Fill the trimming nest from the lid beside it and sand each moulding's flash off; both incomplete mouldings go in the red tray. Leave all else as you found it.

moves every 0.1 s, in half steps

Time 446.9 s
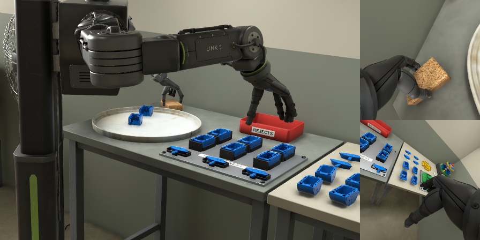C515 R555574524500600500587500549081t513490603i518589604m503590605r489590602l476588586e476534466 L499631781499600500406499467055t513494605i520426605m505426605r492466549l482467544e448546722

L498478500t503455486r500499499l500499499
L500456498
L500434486500502498500
L500428466500508498500e470420500
L499442430500522500500r499499499e466414494
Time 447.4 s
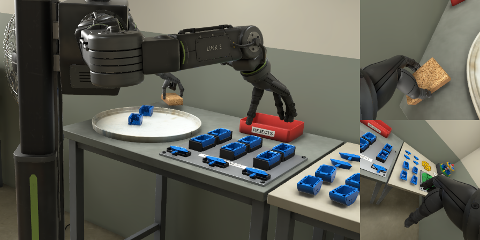C515 R555574524500600500587500549081t513490603i518589604m503590605r489590602l476588586e476534466 L499622779500600500405500469055t512494605i520426605m505426605r492465548l482465543e445536722

L500462394500534500500e460422491
L500482368500546500500
L502492356498552500500
L502498354498556500500
L502500352498558500500
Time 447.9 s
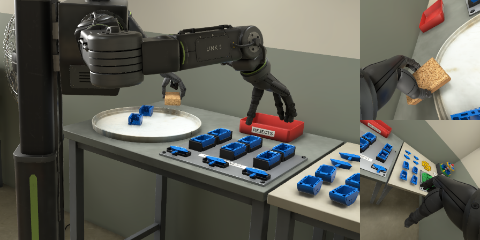C515 R554574524500600500587500549081t513490603i518589604m503590605r489590602l476588586e476534466 L500617752499600501400499500055t512494605i520426605m505426605r491465547l482465543e437521720

L502500352498562498500
L502498352498564498500
L504498352498564500500
L504498354498564500500
L504498352498566500500
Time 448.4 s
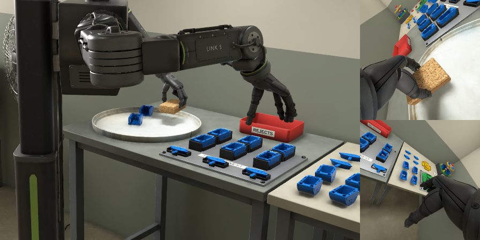C515 R555574524500600500587500549081t513490603i518589604m503590605r489590602l476588586e476534466 L501617720500600501411499546055t512494605i520426605m505426605r491465547l482465543e436517719

L502498354498566500500
L502498352498566500500e534506506
L502500354498566500500
L504500352498566500500
L504500354498564500500
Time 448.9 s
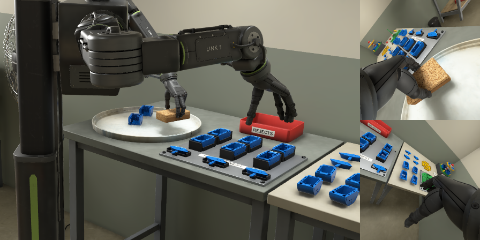C515 R554574524500600500587500549081t513490603i518589604m503590605r489590602l476588586e476534466 L501617688500600501444499583055t512494605i520426605m505426605r491465547l482465543e444517720

L502500352496564500500e550556513
L502498350496562500500e530604516
L500498362496556498500e484682510
L502500380500546498500e462736489
L504502388500540498500
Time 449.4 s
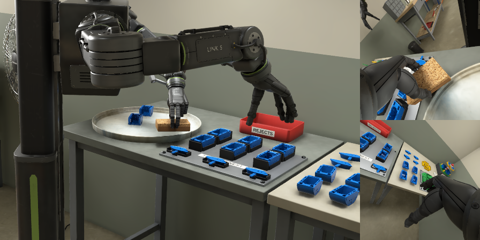C515 R555574524500600500587500549081t513490603i518589604m503590605r489590602l476588586e476534466 L501617657499600499486501599055t512494605i520426605m505426605r491465547l482465543e447544722

L508502378500542498500
L508506382500538498500e563656435
L507514404500530498500e567592449
L501526440500518498500e548540473
L496536472e524516486
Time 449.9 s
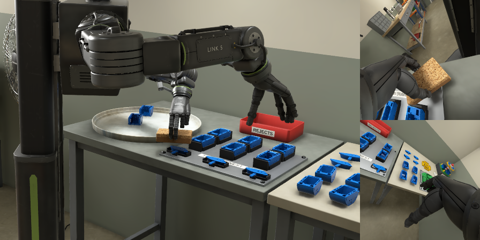C515 R555574524500600500587500549081t513490603i518589604m503590605r489590602l476588586e476534466 L503620635500600500511500599055t512494605i520426605m505426605r491465547l482465543e457577710

L496538492e506508494
L496530500
L498518502
hold
hold
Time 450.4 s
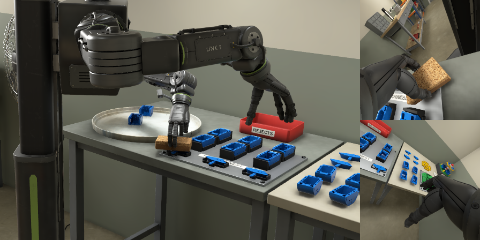C515 R554574524500600500587499549081t513490603i518589604m503590605r489590602l476588586e476534466 L503625633500600499512501599055t512494605i520426605m505426605r491465547l482465543e457578710

hold
L510506494
L526506482
L545506465
L553506459e559530465
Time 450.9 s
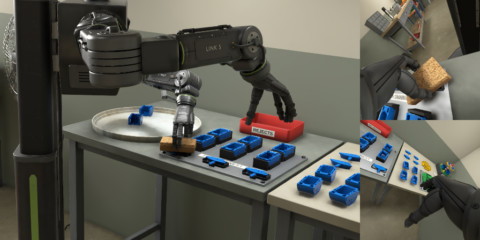C515 R554574524500600500587499549081t513490603i518589604m503590605r489590602l476588586e476534466 L508625630500600500512500599055t513494605i520426605m505426605r491465547l482465543e461581707

L520506486e530500494
L474506520e484468526
L439506549
L431506553
L470506522
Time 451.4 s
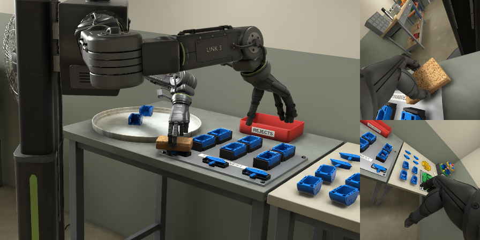C515 R554574524500600500587499549081t513490603i518589604m503590605r489590602l476588586e476534466 L502625634501600499512500599055t510494604i519426605m505426605r491465547l482465543e459575711

L522508484
L559508457
L565506453500500502500
L526506482
L478504516
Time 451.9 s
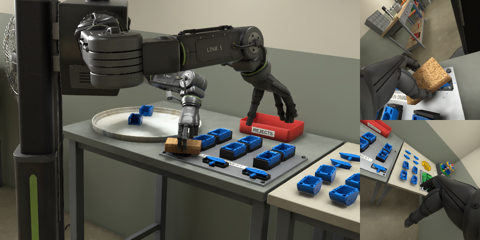C515 R555574524500600500587500549081t513490603i518589604m503590605r489590602l476588586e476534466 L510625628500600500513500599055t512494605i520426605m505426605r491465547l482465543e466582705

L462496529
L476488516
L520486484
L559490455e571520463
L589494431e607518446
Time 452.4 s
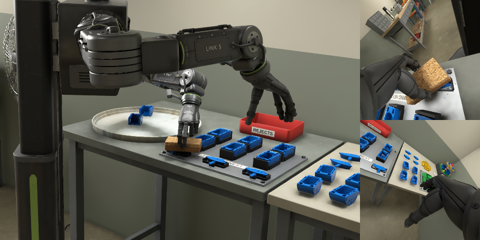C515 R554574524500600500587500549081t513490603i518589604m503590605r489590602l476588586e476534466 L512624626500600499513501599055t511494605i519426605m505426605r491465547l482465543e467581705

L601498423e619508438
L597502427e609504436
L583508437e587506437
L563512451
L549512461
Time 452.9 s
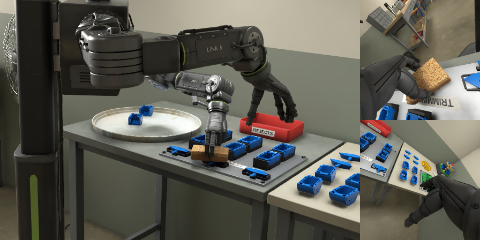C515 R555574524500600500587500549081t513490603i518589604m503590605r489590602l476588586e475534466 L532625612499600500513500599055t511494605i520426605m505426605r491465547l482465543e489583692

L549508461
L551508461
L518508486
L474508520
L439508549
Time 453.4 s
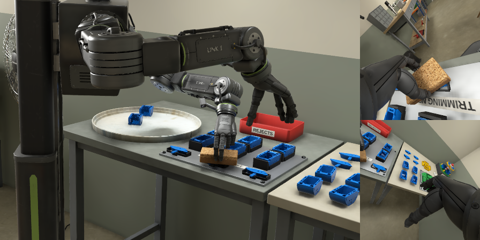C515 R555575523500600500587500549081t513490603i518589604m503590605r489590602l476588586e476534466 L536625608500600500513500599055t510494604i519426605m505426605r491465547l482465543e494584686

L431506553
L468506524t507455486r500499499
L518508486
L557508457
L563506451
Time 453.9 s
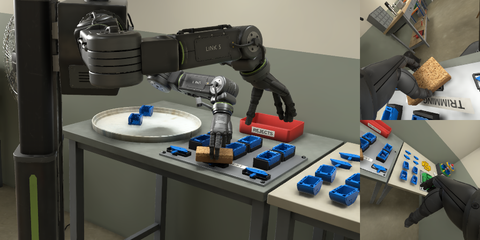C515 R554574524501600500587499549081t513490603i518589604m503590605r489590602l476588586e476534466 L536625609500600500513500599055t515495605i520426605m505427605r491464547l482465543e492584688

L524506482
L476506518
L460496531
L476488518t502455486
L520486486e530480490
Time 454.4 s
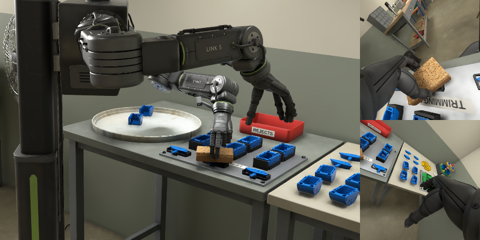C515 R554574524500600500587500549081t513490603i518589604m503590605r489590602l476588586e475534466 L534624609500600500513500599055t514494605i519426605m505427605r491464547l482465543e492584688

L559490455e559478455
L587496433
L599498423
L593502427t501455486i499524497
L583508437
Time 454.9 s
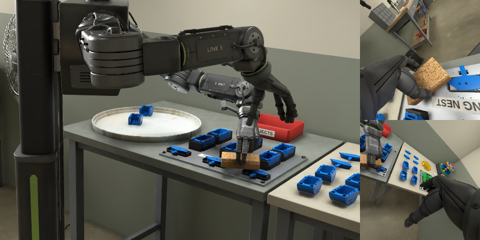C515 R555574523500600500587500549081t513490603i518589604m503590605r489590602l476588586e475534466 L554624595499600500513500599055t513494605i520426605m505426605r491464547l482465543e506580672

L563512451
L549512461e533482438
L549508461e535472435
L551508463e533470430
L520508488
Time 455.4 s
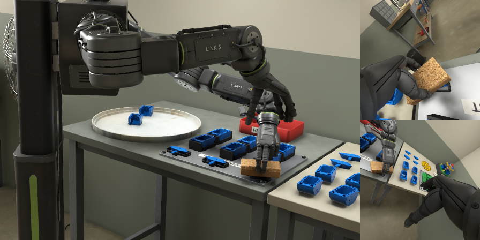C515 R554574524501600500587499549081t513490603i518589604m503590605r489590602l476588586e475534466 L565625586499600500513500599055t512495604i520427606m505427605r491464547l482465543e515575656

L474508520
L439506549
L431506555
L468506524
L518508486
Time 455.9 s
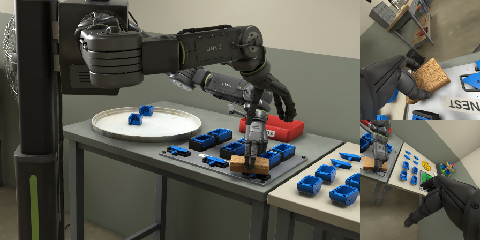C515 R554574524500600500587500549081t513490603i518589604m503590605r489590602l476588586e475534466 L558625592501600499512500599055t509494604i520427606m505426605r491464547l482465543e511577667

L555508457t508455487
L563506451
L522506482
L476506518
L460506533
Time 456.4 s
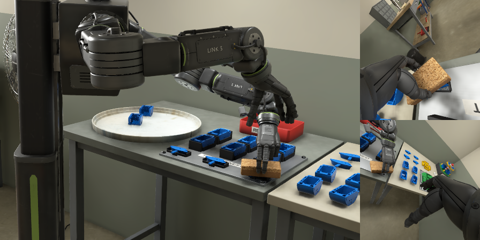C515 R555574523500600500587500549081t513490603i518589604m503590605r489590602l476588586e476534466 L564625587500600500512500599055t512495604i520427606m505427605r491464547l482465543e515574657

hold
hold
L494508502
hold
hold
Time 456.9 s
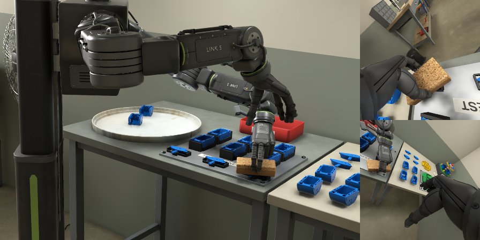C515 R554574524500600500587499549081t513490603i518589604m503590605r489590602l476588586e475534466 L562625588500600500512500599055t512495604i520427606m505427605r491464547l482465543e513575661

hold
L494476500
L492450498
L496446500
L500466506498498500500
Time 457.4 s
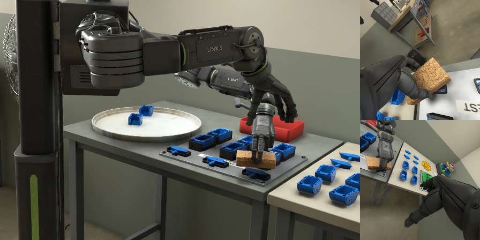C515 R555574524500600500587500549081t513490603i518589604m503590605r489590602l476588586e475534466 L561619588500600500512500599055t512495604i520427606m505427605r491464547l482465543e514573663

L508486518498486500500
L518494528500472500500
L527498538500454500500
L531498544500442500500
L531498546500434500500
